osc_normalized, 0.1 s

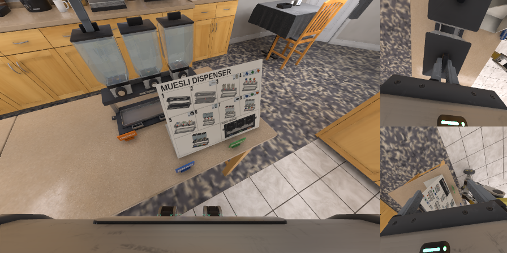R 460 -420 1201, 0 0 -100, -98 -21 0, 110. L 573 300 1160, 1 0 -100, -91 -42 0, 11. Base. Head 0 54. Camera 113 0 1290, 58 0 -81, 0 -100 0

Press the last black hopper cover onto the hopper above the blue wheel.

[0.000, 0.000, 0.000, 0.000, 0.000, 0.000, -0.99, 0.000, 0.001, 0.013, 0.000, 0.000, 0.000, 1.00, 0.000, 0.000, 0.000, 0.000, 0.000]
